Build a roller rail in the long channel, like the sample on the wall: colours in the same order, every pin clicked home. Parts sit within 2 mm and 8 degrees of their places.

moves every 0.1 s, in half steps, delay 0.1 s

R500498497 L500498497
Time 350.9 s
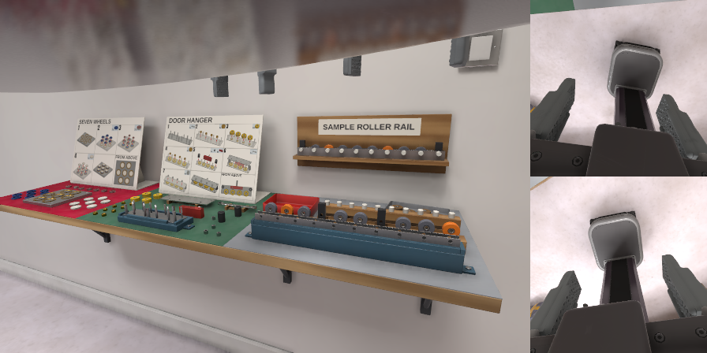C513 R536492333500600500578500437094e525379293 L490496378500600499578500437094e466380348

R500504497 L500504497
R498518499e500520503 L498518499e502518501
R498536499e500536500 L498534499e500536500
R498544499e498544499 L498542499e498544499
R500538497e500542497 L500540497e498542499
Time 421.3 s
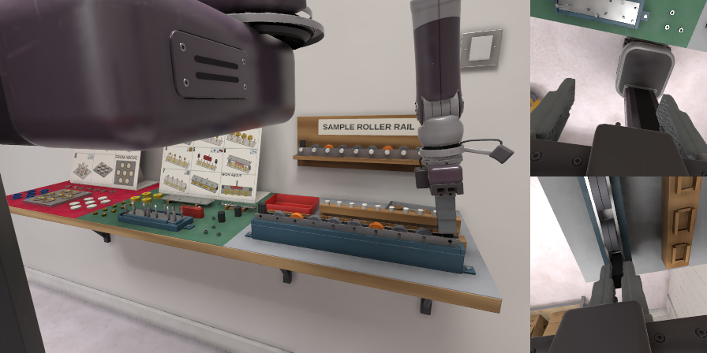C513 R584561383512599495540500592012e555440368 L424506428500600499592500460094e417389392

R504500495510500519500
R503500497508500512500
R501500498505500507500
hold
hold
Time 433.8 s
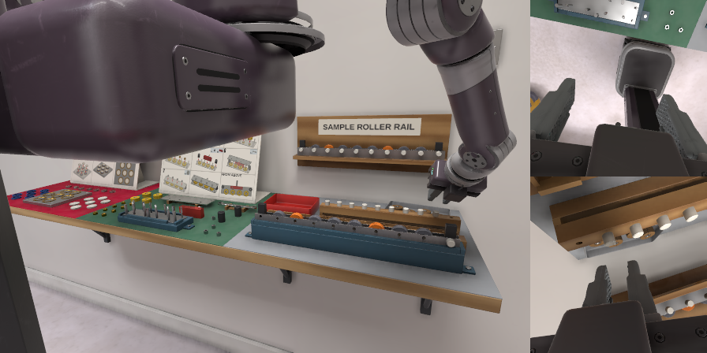C513 R600559423512563577404488525022e554469353 L424506428500600499592500460094e417389392

R496514499500486482500
hold
hold
hold
hold
R497508497
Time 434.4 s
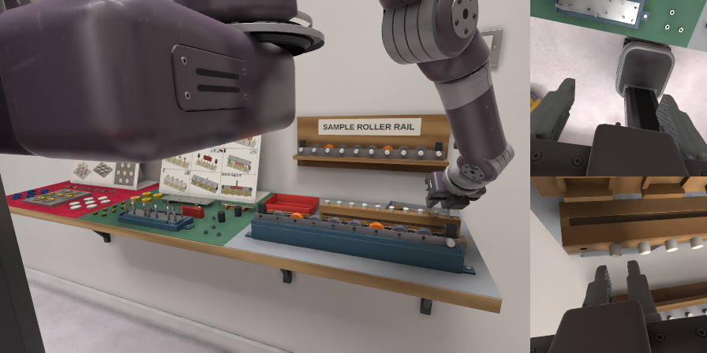C513 R600561423512561578401500515022e553476353 L424506427500600499592500460094e417389392

R496516499
R498516499e507514504 Le502500501
R500510500e509508505 Le503500503
R498508499
R497504497500500500478
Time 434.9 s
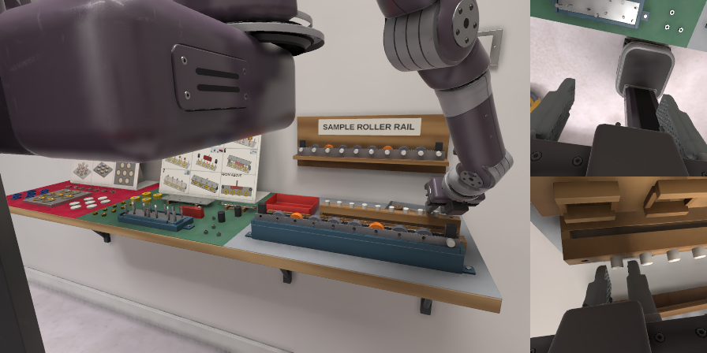C513 R600565423512561578401499515022e554478353 L424506427500600499592500460094e417389392

hold
hold
hold
hold
R498492499
R498488499
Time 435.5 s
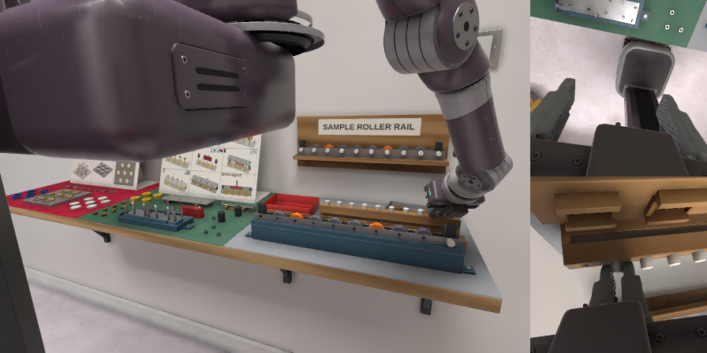C513 R600566423512561578401499515012e554479353 L424506427500600499592500460094e417389393

R498480499
R496472499
R497462500
R497454497500500503500
R495446491501506508500
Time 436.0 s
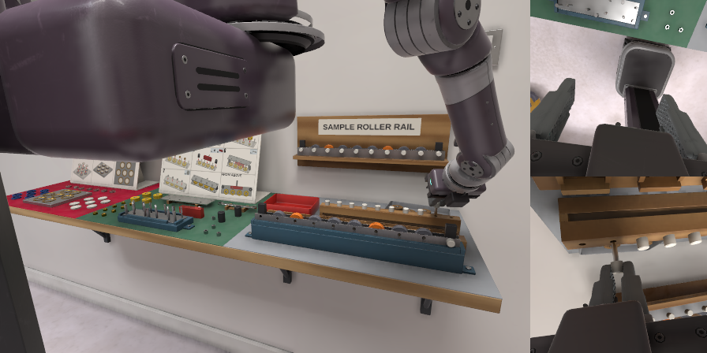C513 R600559423512561578401499516012e553473353 L424506427500600499592500460094e417389393

R488442480502514517500
R479450459502532538500
R471462442505550559500
R465478429508566572500
R463490422509574580500
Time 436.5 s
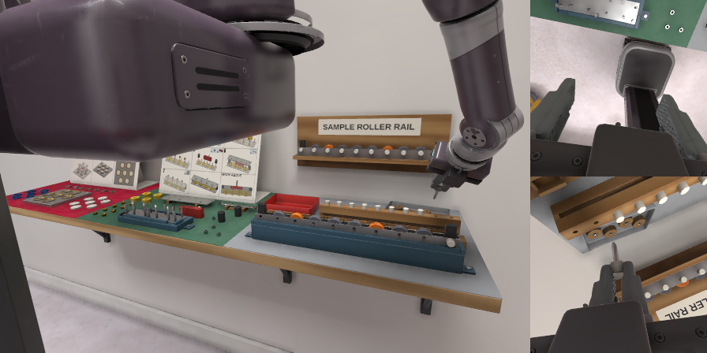C513 R595547413514564576416468543012e552456350 L424506427500600499592500460094e417389393

R459500419510576581500
R456508419510578581500
R453514419511580580500
R451520418511582577500
R452528421512584576500
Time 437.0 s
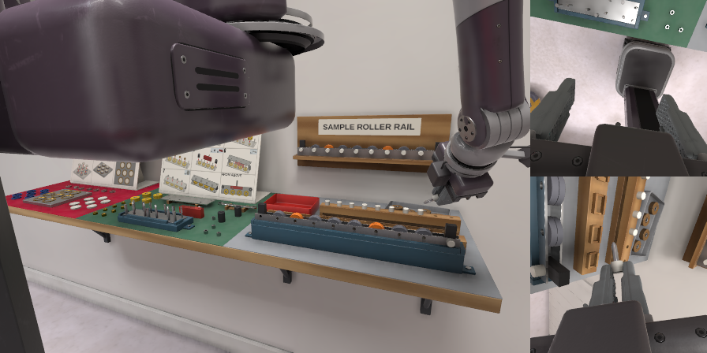C513 R585548392518569570503429570012e551444342 L424506427500600499592500460094e417389393

R451534425514586574500
R450540435514586574500
R455544447515588572500
R466548466516588568500
R473546483516588565500
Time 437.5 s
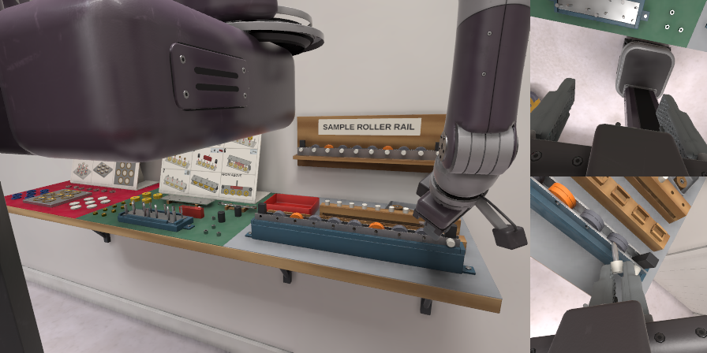C513 R574558375522575563587456523012e554446335 L424506427500600499592500460094e417389393

R481538497515580560500
R488528505513570550500
R494518508509550533500
R496508505506528518500
R497502503
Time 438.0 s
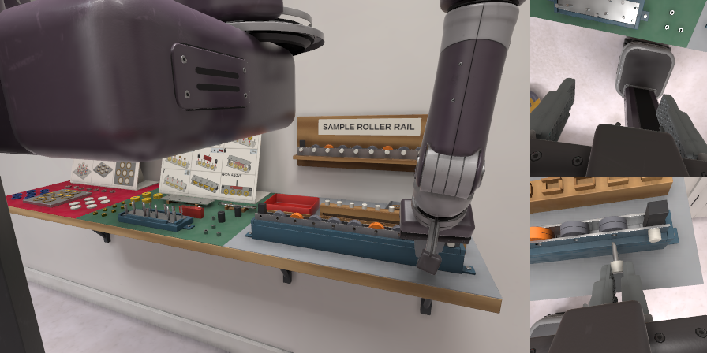C513 R570567375524579557593499463012e556452340 L424506428500600499592500460094e417389393

R497498500502502501500
hold
hold
R502498501
R503498505500502500500
R504498511
